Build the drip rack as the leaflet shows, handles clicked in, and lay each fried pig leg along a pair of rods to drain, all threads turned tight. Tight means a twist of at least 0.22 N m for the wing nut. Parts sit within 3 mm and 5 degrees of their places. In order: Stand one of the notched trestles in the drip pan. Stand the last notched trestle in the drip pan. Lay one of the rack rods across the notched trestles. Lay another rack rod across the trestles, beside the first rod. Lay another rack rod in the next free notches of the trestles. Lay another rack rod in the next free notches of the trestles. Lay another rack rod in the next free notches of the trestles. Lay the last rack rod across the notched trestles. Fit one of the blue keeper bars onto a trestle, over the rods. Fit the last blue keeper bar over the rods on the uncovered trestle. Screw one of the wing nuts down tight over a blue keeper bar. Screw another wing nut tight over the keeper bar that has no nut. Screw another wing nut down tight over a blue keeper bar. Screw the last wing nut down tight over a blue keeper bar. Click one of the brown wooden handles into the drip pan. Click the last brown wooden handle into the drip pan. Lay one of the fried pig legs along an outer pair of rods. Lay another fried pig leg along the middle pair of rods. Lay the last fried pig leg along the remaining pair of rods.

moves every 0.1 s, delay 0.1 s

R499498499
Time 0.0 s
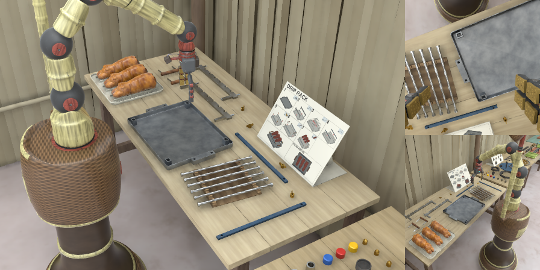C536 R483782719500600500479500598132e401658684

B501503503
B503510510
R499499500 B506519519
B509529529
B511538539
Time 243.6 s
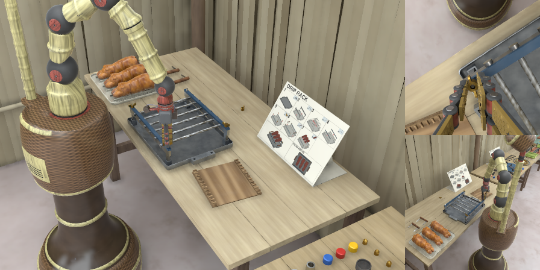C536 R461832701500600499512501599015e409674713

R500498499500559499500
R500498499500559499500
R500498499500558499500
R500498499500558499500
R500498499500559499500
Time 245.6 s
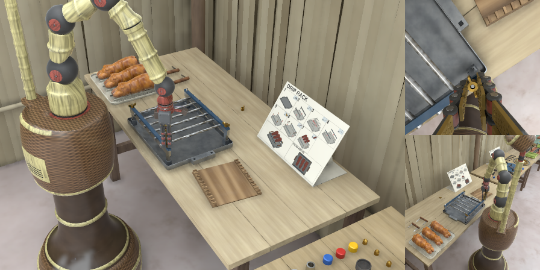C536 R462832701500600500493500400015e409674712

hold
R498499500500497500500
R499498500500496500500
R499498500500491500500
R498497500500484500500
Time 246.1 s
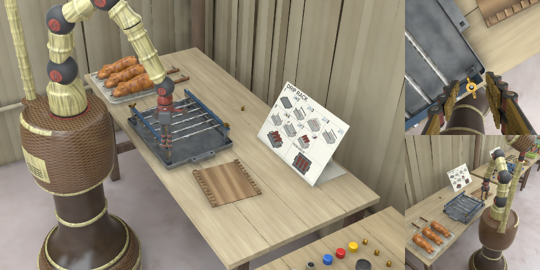C536 R462832701501600500499500400049e409674712

R498498500500467500500
R499498500500451500500
R499499500500444500500
R499498500500442500500
R498498500500442500500
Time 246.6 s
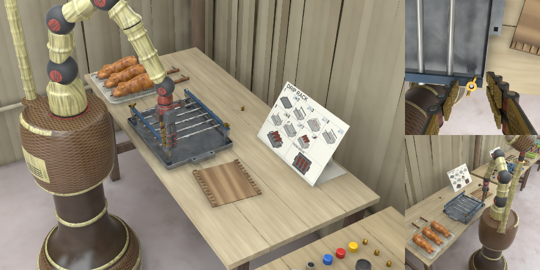C536 R462832701501600500570499429048e409674713

R498498500500442500500
R498499500500443500500
R499499500500443500500
R499498500500442500500
R499498500500442500500
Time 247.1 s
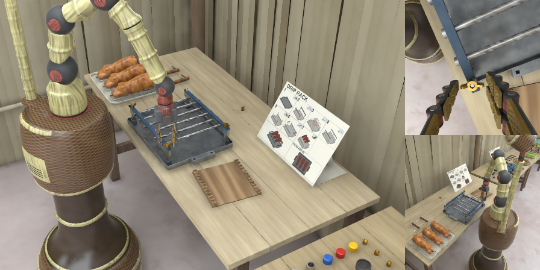C536 R462832701500600500595500530048e409674713

R499498499500443500500
R498499499500443500500
R498499500500442499500
R499498500500442499500
R499498500499442500500
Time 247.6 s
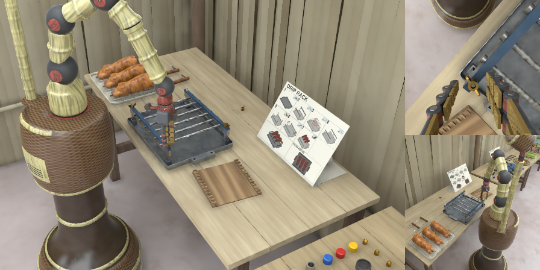C536 R462832701501600500517500599048e408674712

R499498500499442500500
R499499500500443500500
R499498500500443500500
R498498500500442500500
R498498500499442500500
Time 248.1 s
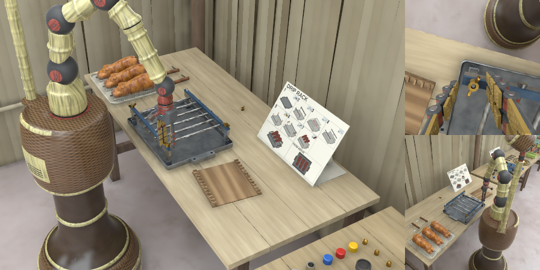C536 R462832701501600500420501560048e409674713

R499499500499443500500
R499499500500443500500
R499498500500442500500
R498498500500442500500
R498498500500442500500
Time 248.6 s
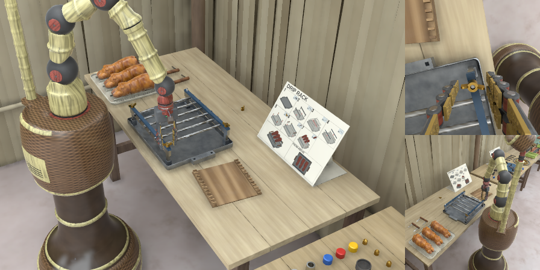C536 R462832701501600499410500457048e409674713

R499499500500447500500
R499499500500467500500
R499498500500488500500
hold
hold
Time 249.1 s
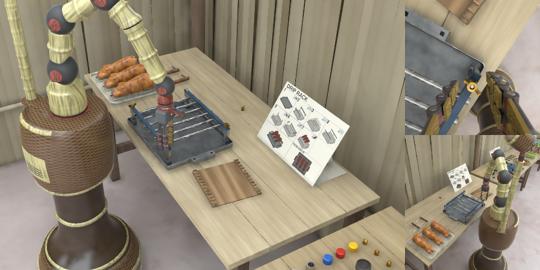C536 R462832701500600500453500412048e409674713

R498499500500500499460
R499499501500498499500
R499499501500498500500
hold
R499499500
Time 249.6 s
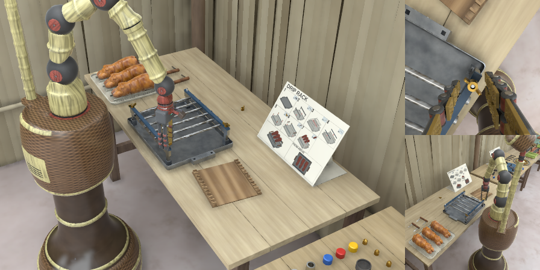C536 R462832701501600499455500411040e409674713

R499499500500501500500
R498499500500505500500
R498499500500513500500
R499498499500532499500
R499498499500549499500
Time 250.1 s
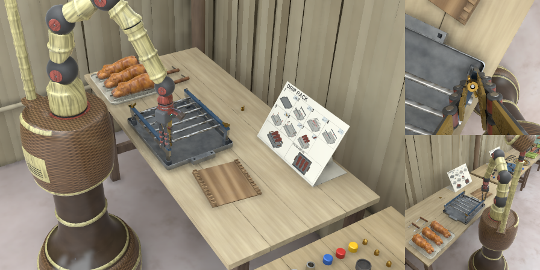C536 R462832701501600499441500419016e409674713

R499498499500557500500
R499498499501559500500
R499498499501559500500
R499498499500558500500
R499498499500558500500
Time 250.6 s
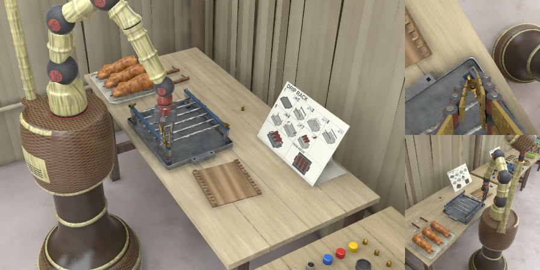C536 R462832701501600500401501514015e409674713

R499498499500559500500
R499498499500559500500
R499498499500558500500
R499498499500558500500
R499498499500559499500
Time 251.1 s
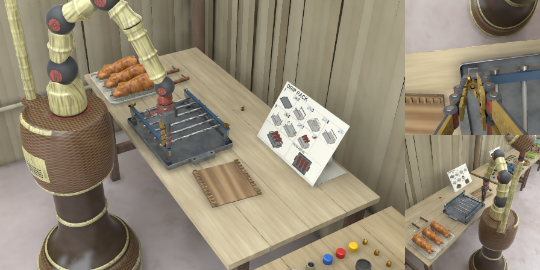C536 R461832701500600499468501595015e409674713

R499498499500559499500
R499498499500559499500
R500498499500558499500
R500498499500558499500
R500498499500559499500
